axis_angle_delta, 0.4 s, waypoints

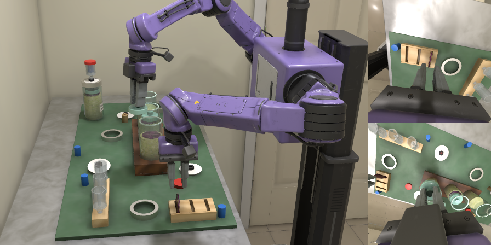R 535 65 244, 9 5 -99, 48 -88 0, 18. L 449 315 113, 0 -1 -100, 100 -1 0, 21. Base. Camera 584 1337 735, -13 -91 -40, -99 14 1

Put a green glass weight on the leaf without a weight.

right position: -0.9 -0.6 -0.1; rotation: 0.01 -0.96 0.29 0.1; gripper: 1.3
left position: 0.1 0.2 -1.2; rotation: 0.95 -0.10 -0.29 0.4
base: 0.0 0.0 0.0
